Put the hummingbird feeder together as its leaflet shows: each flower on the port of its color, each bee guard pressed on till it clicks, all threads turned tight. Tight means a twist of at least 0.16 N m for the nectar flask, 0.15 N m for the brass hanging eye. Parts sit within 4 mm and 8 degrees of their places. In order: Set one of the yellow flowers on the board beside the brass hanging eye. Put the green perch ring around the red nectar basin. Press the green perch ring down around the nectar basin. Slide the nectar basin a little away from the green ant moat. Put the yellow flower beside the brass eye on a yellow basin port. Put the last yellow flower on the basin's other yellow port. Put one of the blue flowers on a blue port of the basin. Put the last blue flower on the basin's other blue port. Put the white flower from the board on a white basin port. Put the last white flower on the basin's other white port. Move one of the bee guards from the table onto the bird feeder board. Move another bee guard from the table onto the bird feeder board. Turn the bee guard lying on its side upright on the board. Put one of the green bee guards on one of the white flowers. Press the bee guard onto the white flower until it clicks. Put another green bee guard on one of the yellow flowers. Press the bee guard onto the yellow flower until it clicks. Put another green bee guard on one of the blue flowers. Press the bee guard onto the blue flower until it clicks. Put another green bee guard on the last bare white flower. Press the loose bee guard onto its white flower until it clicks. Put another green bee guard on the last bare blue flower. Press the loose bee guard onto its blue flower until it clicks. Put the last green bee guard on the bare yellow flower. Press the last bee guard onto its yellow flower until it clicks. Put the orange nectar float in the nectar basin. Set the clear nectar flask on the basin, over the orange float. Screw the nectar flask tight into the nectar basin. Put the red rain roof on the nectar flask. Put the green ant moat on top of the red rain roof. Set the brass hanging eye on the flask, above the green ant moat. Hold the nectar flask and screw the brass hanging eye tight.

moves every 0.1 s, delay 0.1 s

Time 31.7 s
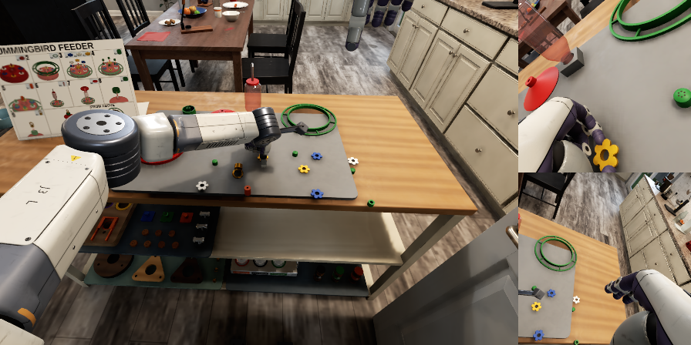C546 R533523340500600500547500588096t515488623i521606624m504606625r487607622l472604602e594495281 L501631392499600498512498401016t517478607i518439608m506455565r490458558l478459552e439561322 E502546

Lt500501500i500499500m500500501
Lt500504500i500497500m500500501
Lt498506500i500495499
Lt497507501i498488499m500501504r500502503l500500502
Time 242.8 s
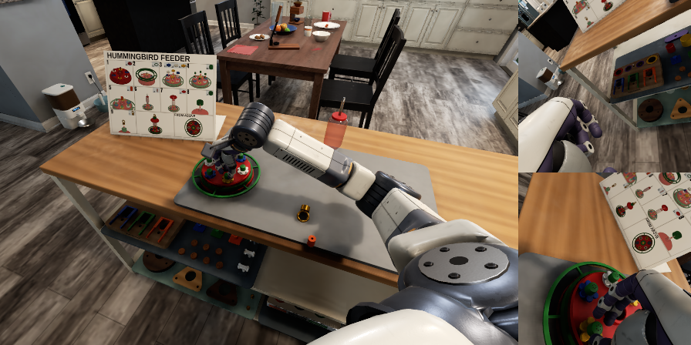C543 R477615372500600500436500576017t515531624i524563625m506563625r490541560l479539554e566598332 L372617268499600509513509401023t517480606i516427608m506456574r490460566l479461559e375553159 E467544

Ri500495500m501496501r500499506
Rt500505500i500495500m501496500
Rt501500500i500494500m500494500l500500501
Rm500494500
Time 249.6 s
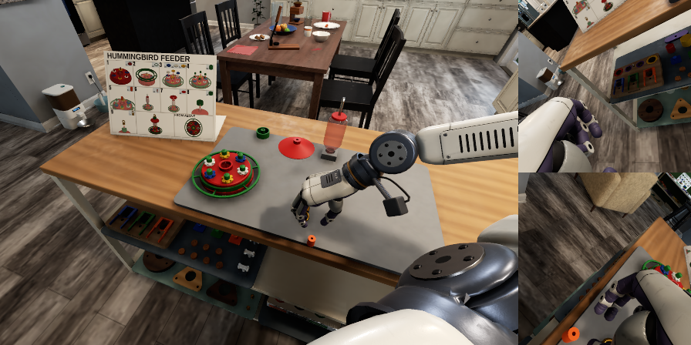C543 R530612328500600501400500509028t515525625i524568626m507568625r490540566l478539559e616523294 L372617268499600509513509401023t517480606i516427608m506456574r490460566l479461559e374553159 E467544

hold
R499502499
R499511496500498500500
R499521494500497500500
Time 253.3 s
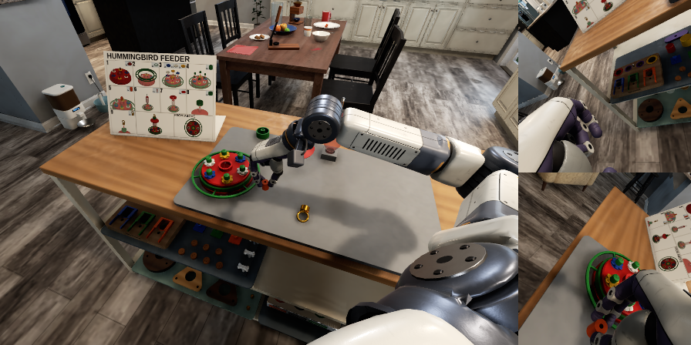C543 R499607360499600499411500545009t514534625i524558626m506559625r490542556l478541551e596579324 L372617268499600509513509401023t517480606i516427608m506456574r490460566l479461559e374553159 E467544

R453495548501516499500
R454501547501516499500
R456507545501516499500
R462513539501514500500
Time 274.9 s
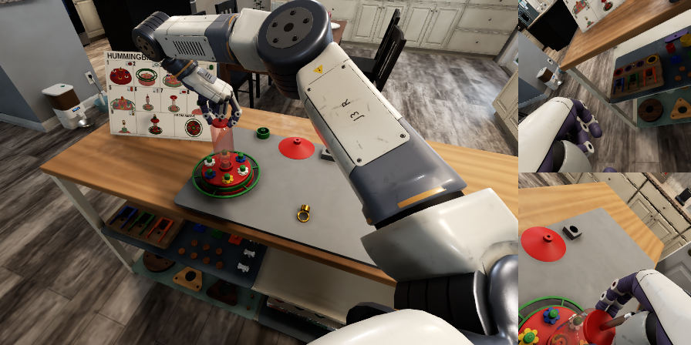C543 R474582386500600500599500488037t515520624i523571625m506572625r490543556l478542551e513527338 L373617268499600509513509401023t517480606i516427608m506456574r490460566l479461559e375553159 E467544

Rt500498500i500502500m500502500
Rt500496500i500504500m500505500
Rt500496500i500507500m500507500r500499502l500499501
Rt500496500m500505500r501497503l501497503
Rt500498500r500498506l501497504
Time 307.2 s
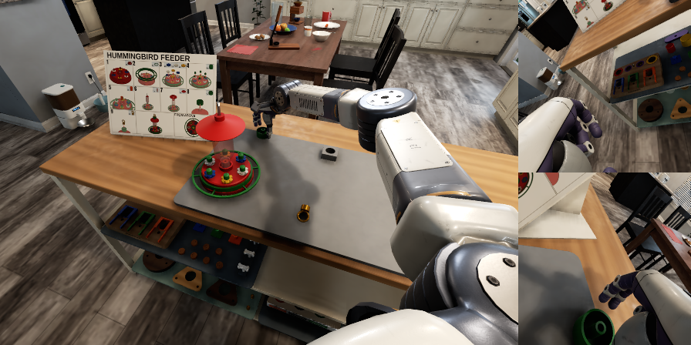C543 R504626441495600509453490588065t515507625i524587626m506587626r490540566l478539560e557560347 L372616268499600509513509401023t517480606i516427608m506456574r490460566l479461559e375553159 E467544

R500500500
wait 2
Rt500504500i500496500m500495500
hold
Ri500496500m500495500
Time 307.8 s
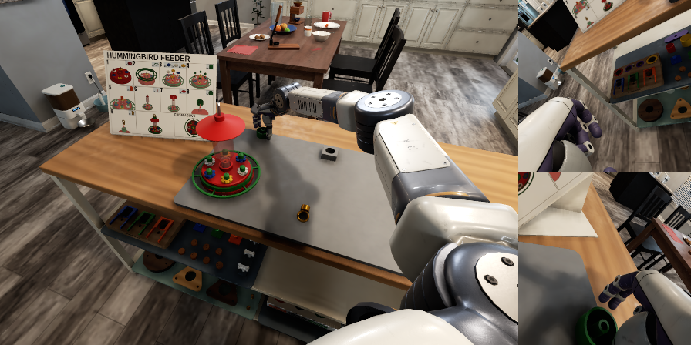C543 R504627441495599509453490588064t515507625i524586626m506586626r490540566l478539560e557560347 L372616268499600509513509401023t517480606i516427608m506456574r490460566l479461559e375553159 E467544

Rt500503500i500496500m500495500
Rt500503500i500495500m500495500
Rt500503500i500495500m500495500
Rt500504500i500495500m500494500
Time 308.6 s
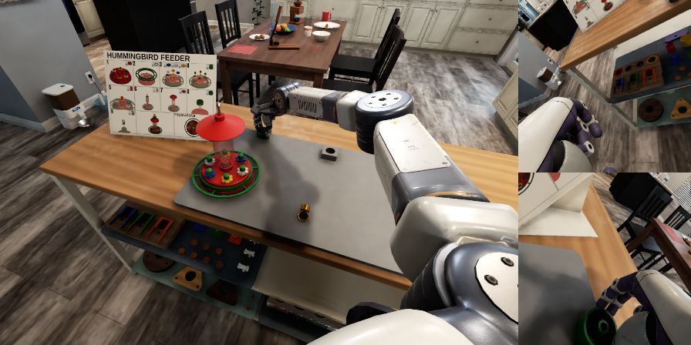C543 R504627441495599509453490588046t515514625i524575626m506575626r490540566l478539560e557560347 L372616268499600509513509401023t517480606i516427608m506456574r490460566l479461559e375553159 E467544

Rt501510499i499497499m500494499r500500498l501501498
Rt501516497i499495498m500492498r500500497
Rt501517497i499494498l501500497
R500495500i499492499m500491498r500500497l501500497
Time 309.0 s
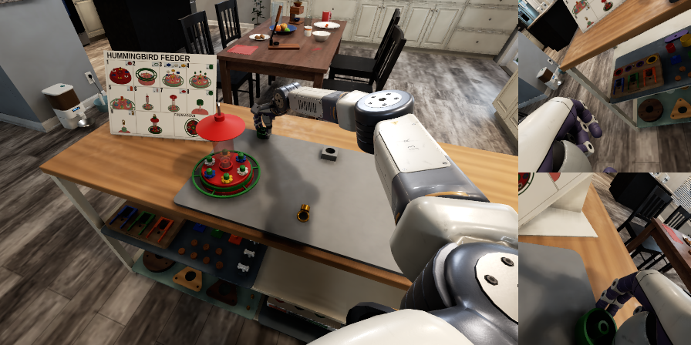C543 R504627441495599509453490588044t515515624i524574625m506574625r490541564l479540558e557560347 L372616268499600509513509401023t517480606i516427608m506456574r490460566l479461559e375553159 E467544

R500486499r500500497
R499470497r500500497l500500498
R497454493r500500497l500500498e513472498 Le500499500
R494441489e515465497
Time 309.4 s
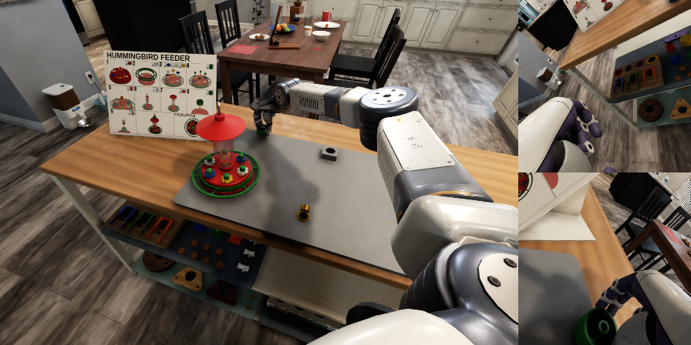C544 R503622440495599509453490588044t515515624i524573626m506574626r490540561l479540555e559557346 L372617268499600509513509401023t517480606i516427608m506456574r490460566l479461559e375553159 E467544

R492435485r500501497l500501498e515465496
R490435481e514466494
R488436478
R486438473r500501498l500501498
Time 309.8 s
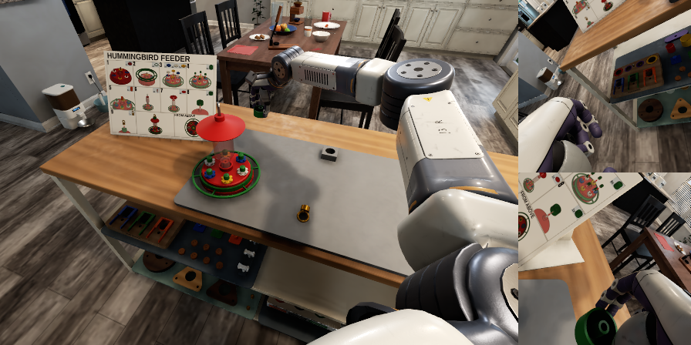C543 R501598435495599509453489588044t515515624i524573626m506574626r490541558l479540553e565544345 L372617268499600509513509401023t517480606i516427608m506456574r490460566l479461559e375553159 E467544

R483440469
R481443464
R479448461t500516498r499501499e505474492
R476454456e504474491
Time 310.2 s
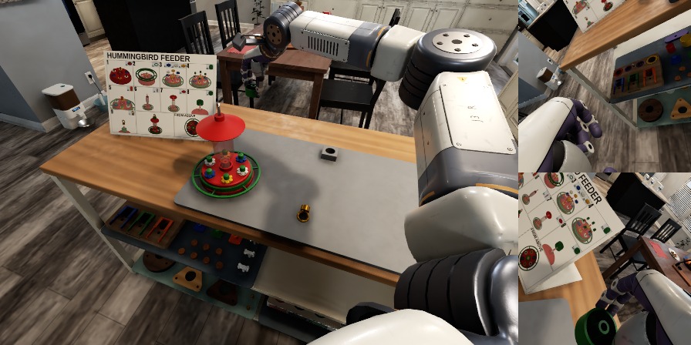C543 R493572422495599509453489588044t515515624i524573626m506574626r490542556l478541551e570531341 L372617268499600509513509401023t517480606i516427608m506456574r490460566l479461559e375553159 E467544

R473460451e501476492
R471471446e500481493
R469482443500501500500e497484495
R471497446e496488497
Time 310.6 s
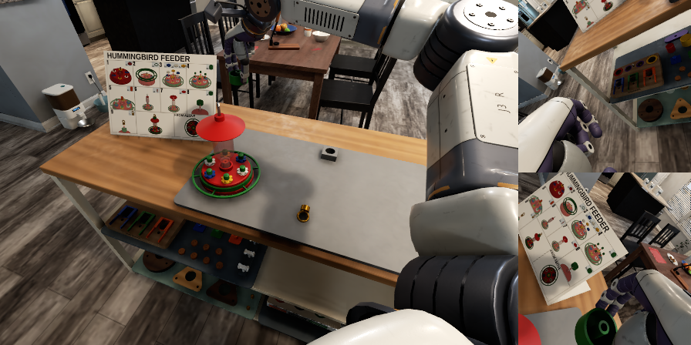C543 R483558403495599509453489588044t515514624i524573626m506574626r489542556l478541551e570523338 L372617268499600509513509401023t517480606i516427608m506456574r490460566l479461559e375553159 E467544

R475510454e495493499
R483514469
R491510485
hold
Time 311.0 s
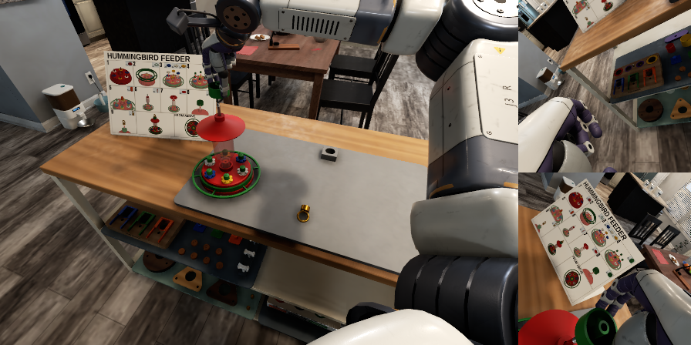C543 R474561387495599510454489588044t515514624i524573626m506574626r489542556l478541551e568521338 L372617268499600509513509401023t517480606i516427608m506456574r490460566l479461559e375553159 E467544

hold
hold
R500501499
R500502498
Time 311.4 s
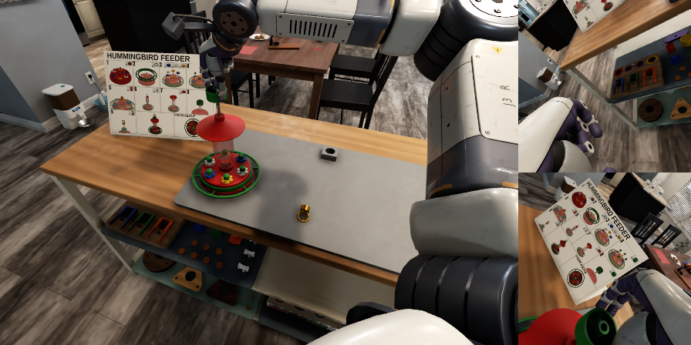C543 R474561387495599510454489588044t515514624i524573626m506574626r489542556l478541551e568522338 L372617268499600509513509401023t517480606i516427608m506456574r490460566l479461559e375553159 E467544

R501505498
R501508499
R501510500
R500510501
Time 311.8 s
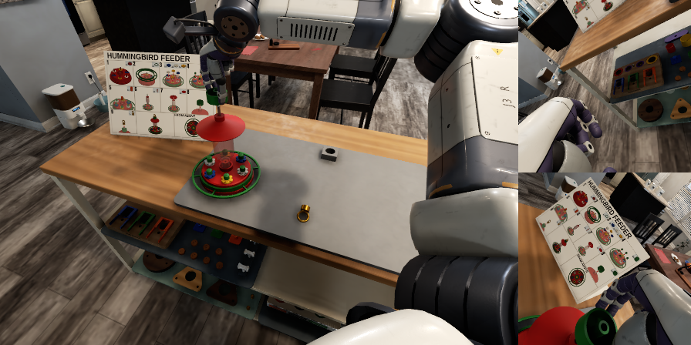C543 R474564386495599509454489588044t515514624i524573626m506574626r489542556l478541551e569523338 L372617268499600509513509401023t517480606i516427608m506456574r490460566l479461559e375553159 E467544

hold
R499503500
hold
hold
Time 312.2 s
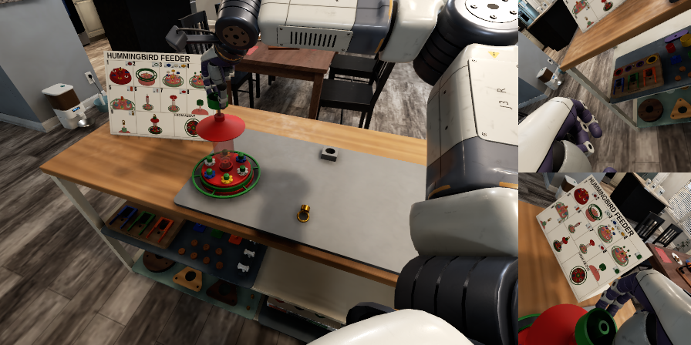C543 R474566386495599509454489588044t515514624i524573626m506574626r489542556l478541551e569523338 L372617268499600509513509401023t517480606i516427608m506456574r490460566l479461559e375553159 E467544

R500508500
R500516500
R501520500
R500515500
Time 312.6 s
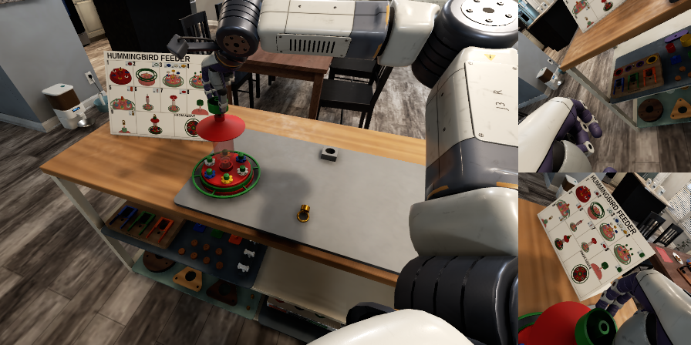C543 R474570386495599509454489588044t515514624i524573626m506574626r489542556l478541551e569524339 L372617268499600509513509401023t517480606i516427608m506456574r490460566l479461559e375553159 E467544

R500509500
hold
hold
hold
Rt500508499i500497499m500495498
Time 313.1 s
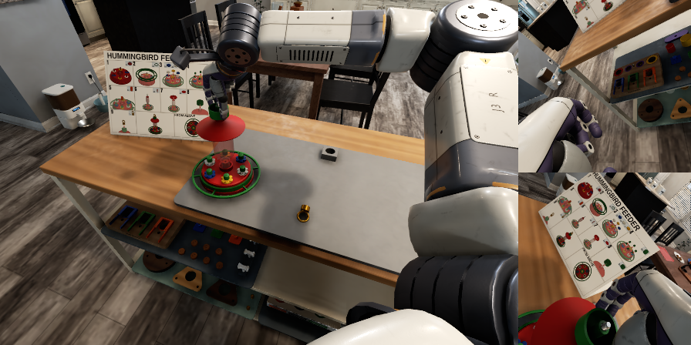C543 R474573386495599509454489588044t515514624i524573626m506574626r489542556l478541551e569526339 L372617268499600509513509401023t517480606i516427608m506456574r490460566l479461559e375553159 E467544

Rt501500500i500499500m500499500
Rt500498500i500502500m500502500
Rt500496500i500504500m500504500
Rt500494500i500510500m500510500r500499502l500499501
Rt500496500r501497503l501497503
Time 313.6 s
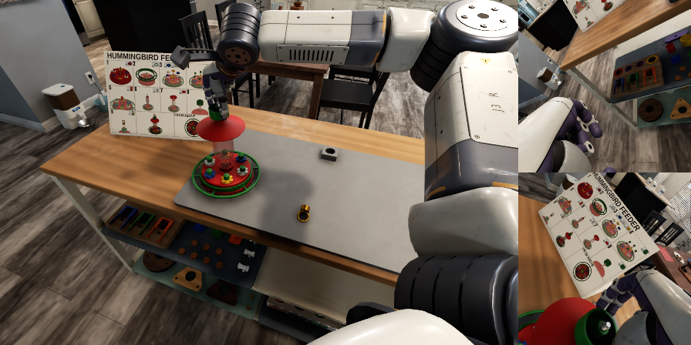C543 R474573386495599509454489588050t515511624i524576626m506577626r489542556l478541551e569526339 L372617268499600509513509401023t517480606i516427608m506456574r490460566l479461559e375553159 E467544

Rt500500499i500505500m500505500r500498506l501498505
Rt500502500r500499504
R500495500t500502500r500500503
R500488500r500500502l500501503e499494498
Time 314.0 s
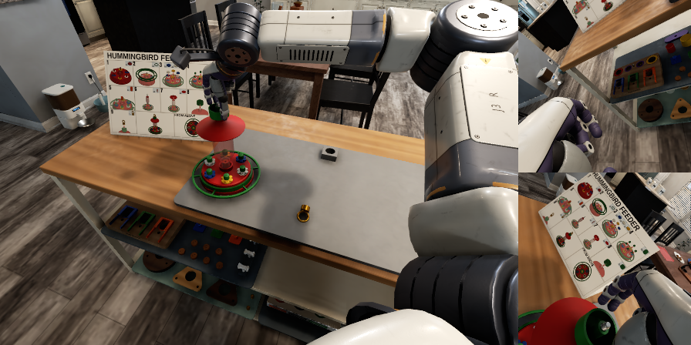C543 R474573386495599509454489588059t515510624i524583626m506584626r490540562l479539556e569526339 L372617268499600509513509401023t517480606i516427608m506456574r490460566l479461559e375553159 E467544

R500480500t500501500r500500502e499491497
R500478500r500500502l500500503e499489496
R500482500r500500502
R500491500r500500502
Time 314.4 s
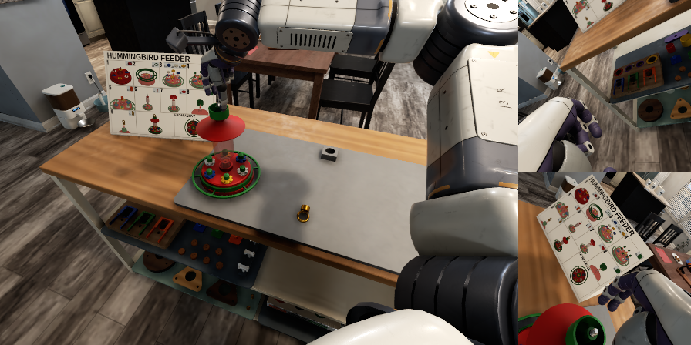C543 R474565386495599510454489588058t515511624i524583626m506583626r490540564l478539559e569523338 L372617268499600509513509401023t517480606i516427608m506456574r490460566l479461559e375553159 E467544

hold
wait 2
Rt500499500i499501500m500499499
Rt500495501i498507501m499488496
Rt500487501i495515501m499470480
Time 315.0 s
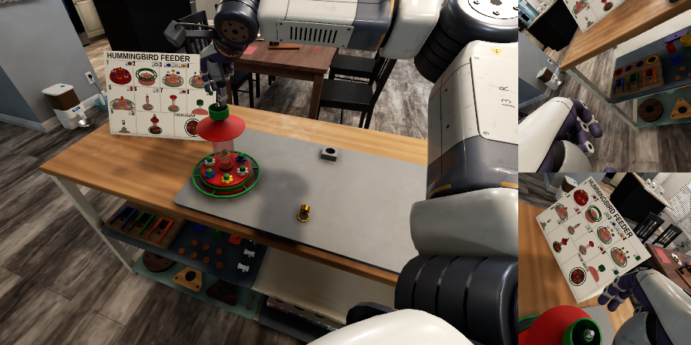C543 R474564386495599509454489588058t515511624i524583626m506583625r490540566l478539559e568522338 L372617268499600509513509401023t517480606i516427608m506456574r490460566l479461559e375553159 E467544

Rt500481500i494519499m499464462
Rt500483498i493515497m500474459
Ri497507498
Ri497503499m501497488
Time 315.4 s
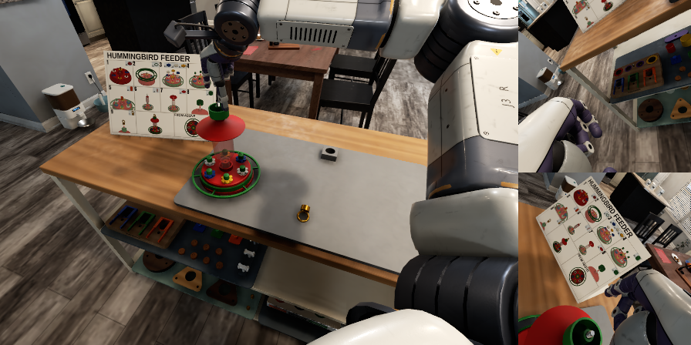C543 R474564386495599509454489588067t515492624i518602625m505546589r490540566l478539559e569522338 L372617268499600509513509401023t517480606i516427608m506456574r490460566l479461559e375553159 E467544

Ri499501500m501499494
Rm500500495
R508500495500498498500t500515501i500489501
R522499485500494496500t500516501i500488501
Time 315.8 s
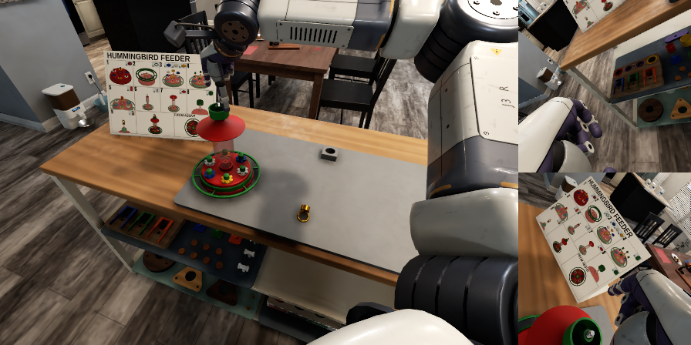C543 R474564386495599509454489588070t515489623i515604624m506543575r490540566l478539559e569522338 L372617268499600509513509401023t517480606i516427608m506456574r490460566l479461559e375553159 E467544

R538501474501490493500i500487501
R551507467502487491500t500511500i500488500
R555517463502485490500t500513500i500488500e553522479
R554527464501485490500t500514500i500489500e550527477
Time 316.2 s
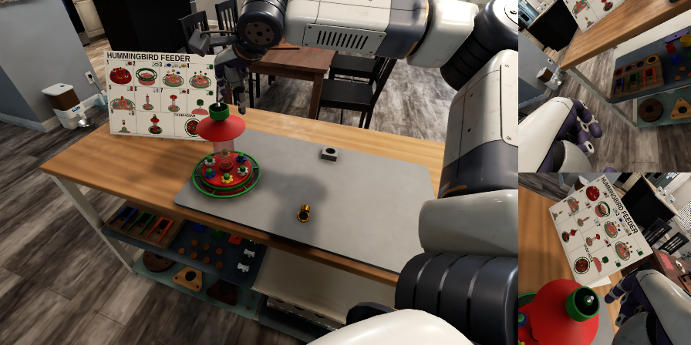C543 R489566376503599511442493581043t515507624i515587626m506544574r490540566l478539559e586528332 L372617268499600509513509401023t517480606i516427608m506456574r490460566l479461559e375553159 E467544

R550536466501485489500t500511500i500488500e547532476
R546543468501485489500t500499500i500498500e542535475
R543550470501485489500t500504499i500494499m500500499r500500499l501500499
R539553473501485489500t500502500i500495500m501500500r500500501l501500500
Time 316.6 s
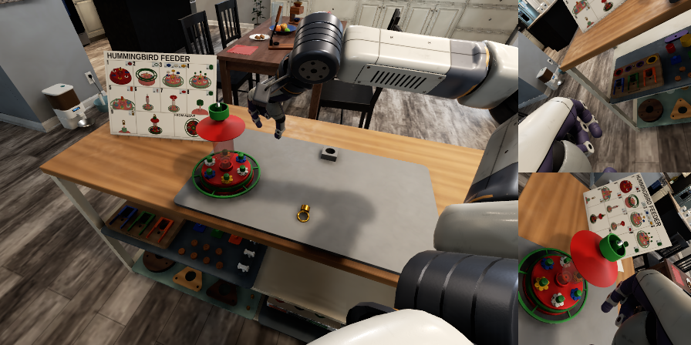C543 R507577364513598515428499569026t515518625i515576626m506543574r490540566l478539559e600538325 L372617268499600509513509401023t517480606i516427608m506456574r490460566l479461559e375553159 E467544

R537557475501485489500i500495500
R533558477501485489500t500499500i500501500m500500501r500500501
R528557479501486490500t500506499i500494499m500500499r500501499
R523551483501487491500t500502500i500499500m500500501r500501500
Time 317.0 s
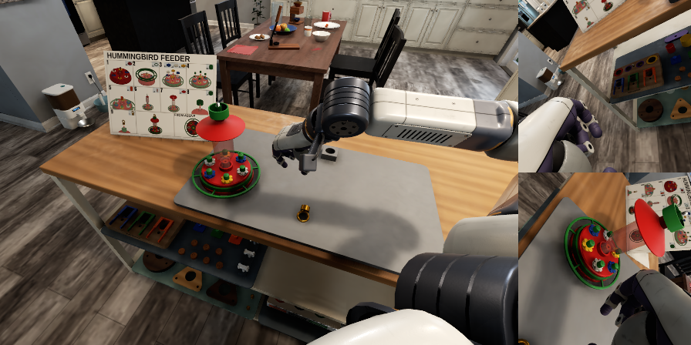C543 R521599355523595520416509553023t515520624i515572625m507543574r490540566l479539559e611552314 L372617268499600509513509401023t517480606i516427608m506456574r490460566l479461559e375553159 E467544

R516536489500491494500t500504500i500495500m500500499r500500499
R508519494500495497500t500498500i500501500m500500501r500500501
R502506498t500499500i500501500
Rt500499500
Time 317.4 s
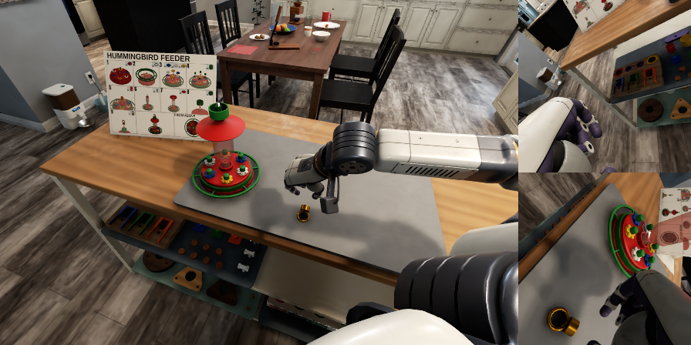C543 R528614350529593524411517542018t515523624i515569625m506543574r490540566l479539559e615557307 L372617268499600509513509401023t517480606i516427608m506456574r490460566l479461559e375553159 E467544

hold
R500501500
R501511499
R501522498
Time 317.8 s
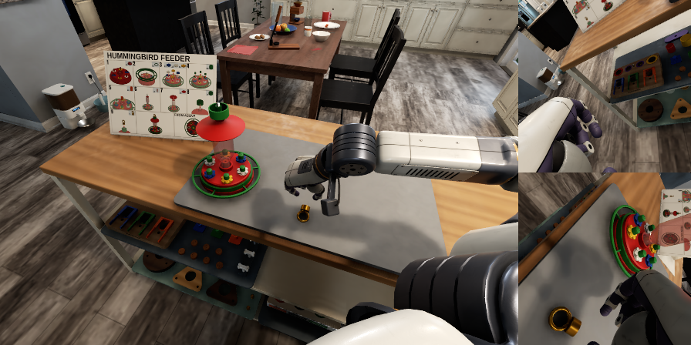C543 R528614350529593525411517542020t515522624i515571625m506543574r490540566l479539559e615557307 L372617268499600509513509401023t517480606i516427608m506456574r490460566l479461559e375553159 E467544

R502528498
R503526501
R503522502
R503517502
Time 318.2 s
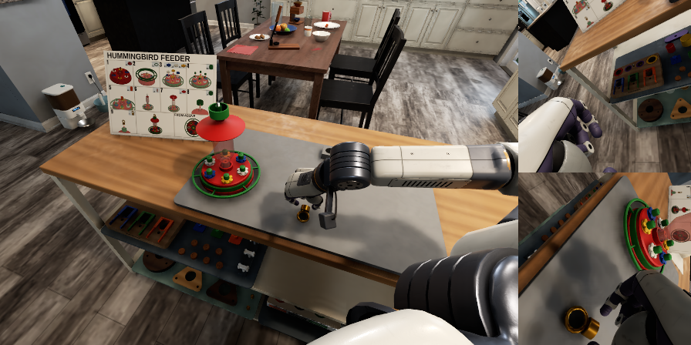C543 R529625349529593524411517542020t515522624i515571625m506543574r490540566l479539559e615557308 L372617268499600509513509401023t517480606i516427608m506456574r490460566l479461559e375553159 E467544

R501510501
hold
hold
hold
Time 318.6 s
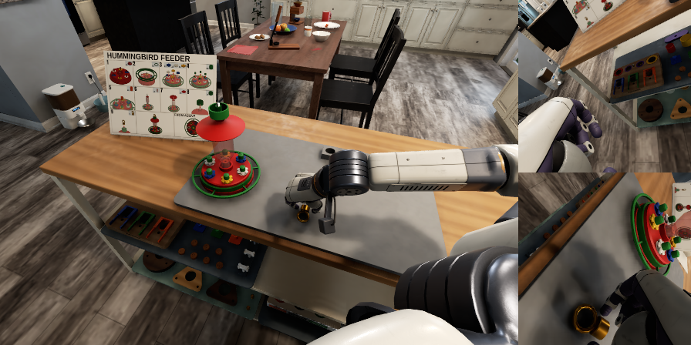C543 R530628350529593524411517542020t515522624i515571625m506543574r490540566l479539559e615557308 L372617268499600509513509401023t517480606i516427608m506456574r490460566l479461559e375553159 E467544

Rt500504500i500496500
hold
Rt500504500
Rt500504500i500496500
Ri500496500
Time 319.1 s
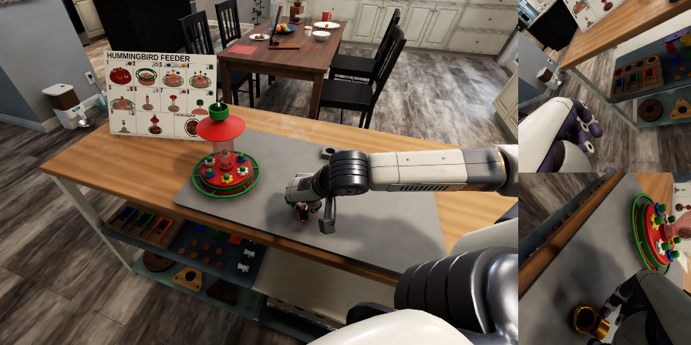C543 R530628350529593524411517542014t515526624i516567625m506543574r490540566l479539559e615557308 L372617268499600509513509401023t517480606i516427608m506456574r490460566l479461559e375553159 E467544

Rt500503500i500496500
Rt500503500i500496500
Rt500502499i500498499r500500499
Rt500506498i500494498m500500498r500500498l500500499
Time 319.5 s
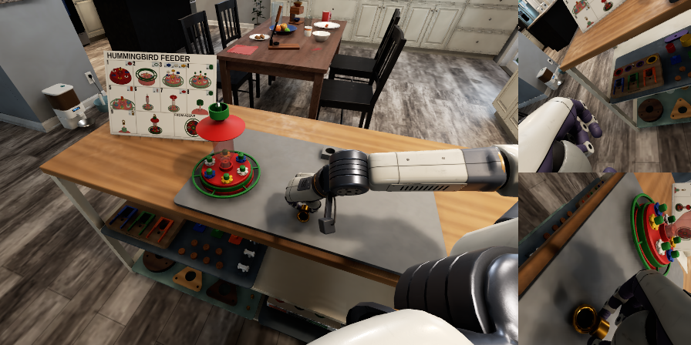C543 R530627350529593524411517542011t515528624i516564626m506543574r490540566l479539559e615557308 L372617268499600509513509401023t517480606i516427608m506456574r490460566l479461559e375553159 E467544

Rt500509497i501491497m500500497r500500497l500500497
Rr500500497
Rm500500497r500500497l501500497
R500496500m500500497r500500497l501501498
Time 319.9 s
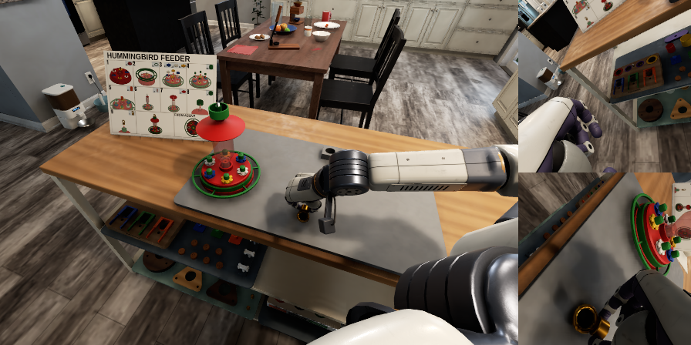C543 R530628350529593524411517542009t515529623i515563625m507543572r490540563l479539557e615557308 L372617268499600509513509401023t517480606i516427608m506456574r490460566l479461559e375553159 E467544

R500488499m500500497r500500497l501501498
R497478501498503504500m500500497r500500497l500500498
R493469506495506511500
R488463511492511519500m500500497r500501497l500500498
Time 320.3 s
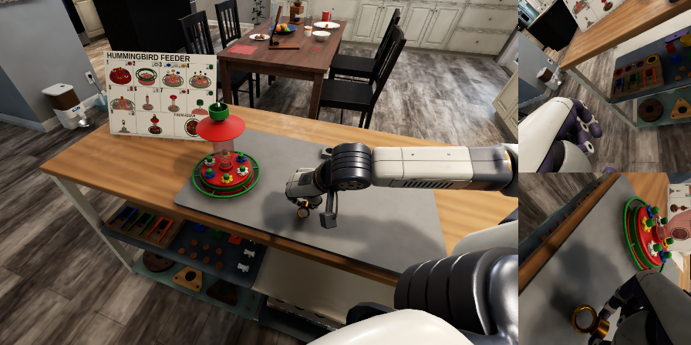C543 R529622350526594522411515544009t515529623i515563625m507544568r490540560l479540554e616557307 L372617268499600509513509401023t517480606i516427608m506456574r490460566l479461559e375553159 E467544

R484458515490514525500
R482457517488516528500m500500497l500501498
R480457518487516529500
R479458518487517530500m500501498r499501499l500501499
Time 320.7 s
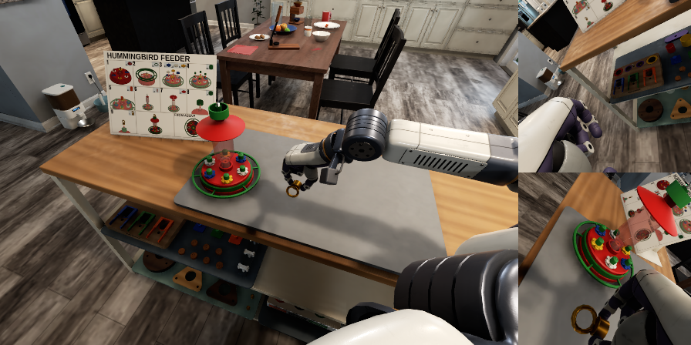C543 R520604356492600505422491561009t515529623i515563625m507544564r490541557l479541552e618559303 L372617268499600509513509401023t517480606i516427608m506456574r490460566l479461559e375553159 E467544

R479460518487517529500
R478461518487517530500
R477462519488517530500m500501499r500501499l500501499
R476463519488517530500
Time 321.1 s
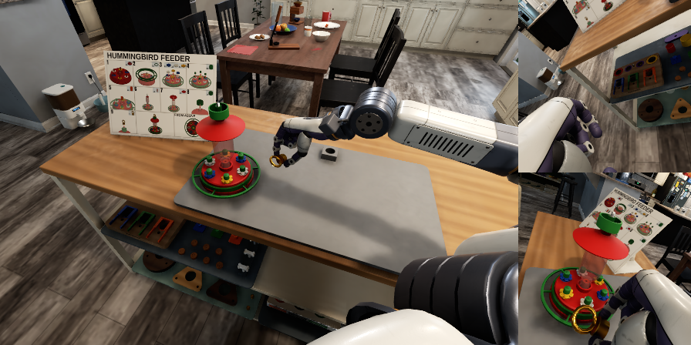C543 R512591361458591495441477578010t515529623i515563625m507545563r490542557l478541551e618559303 L372617268499600509513509401023t517480606i516427608m506456574r490460566l479461559e375553159 E467544

R475465519488517530500
R476468518488516528500
R477473516489514525500
R478476515490513523500
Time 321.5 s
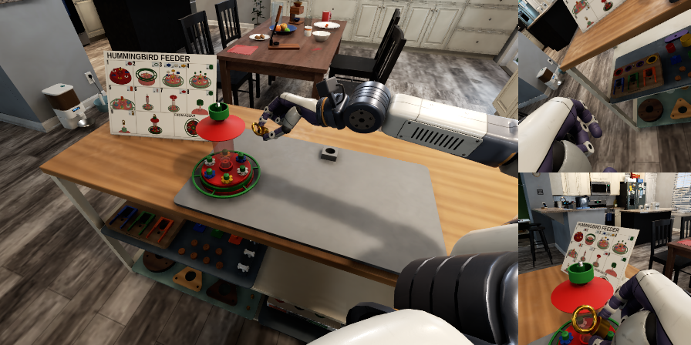C543 R500575370424565496473474593010t515529623i515563625m507545563r490542556l478542551e615556308 L372617268499600509513509401023t517480606i516427608m506456574r490460566l479461559e375553159 E467544

R479481513491512521500
R480483512492511519500
R481485512492510518500
R481487513493510517500
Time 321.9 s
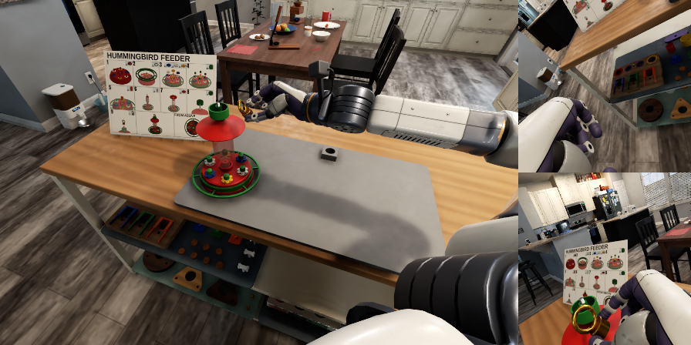C543 R491568375410543503493480598010t515529623i515563625m507545563r490542556l478542551e611552314 L372617268499600509513509401023t517480606i516427608m506456574r490460566l479461559e375553159 E467544

R480490513493510517500
R479493513493509516500e482497522
R479494513493509516500t502508499r500501500e480504522 Le500501500
R480497511494508514500e481514519 Le500499500
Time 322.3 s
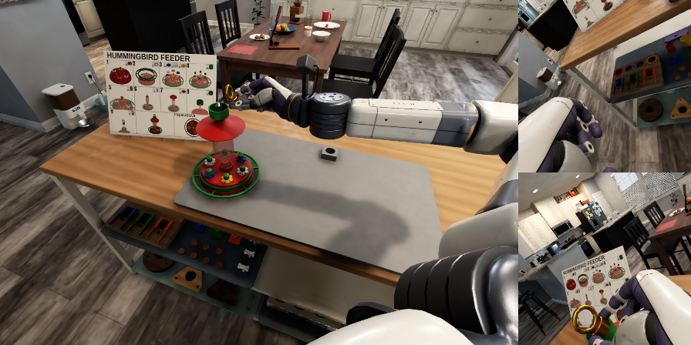C543 R483563381404524511508489599010t515529624i515563625m507545563r490543556l478542551e604550322 L372616268499600509513509401023t517480606i516427608m506456574r490460566l479461559e375553159 E467544

R485500508495506512500e485521514 Le500497500
R489504506496505509500e489526509
R492504505497504507500e491528506
R492504505498504507500e489527506
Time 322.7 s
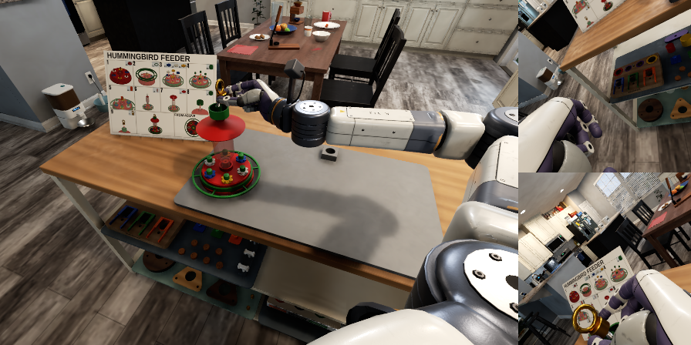C543 R479564383402513516516495599010t515529624i515563625m507545563r490543556l478542551e600557326 L372617268499600509513509401023t517480606i516427608m506456574r490460566l479461559e375552159 E467544

R492505506498504507500e489528505
R493504505498504506500e490524504
R496503503e494515502
hold
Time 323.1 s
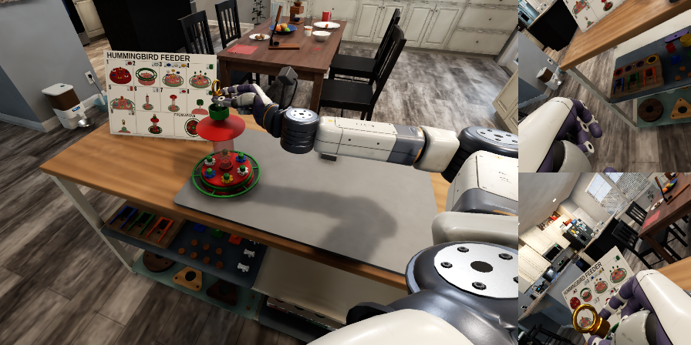C544 R476565385402505521521500598010t515529624i515563625m507545563r490543556l478542551e595569328 L372617268499600509513509401023t517480606i516427608m506456574r490460566l479461559e375552159 E467544

hold
hold
R499500501
R499502501
R499505501e499508499
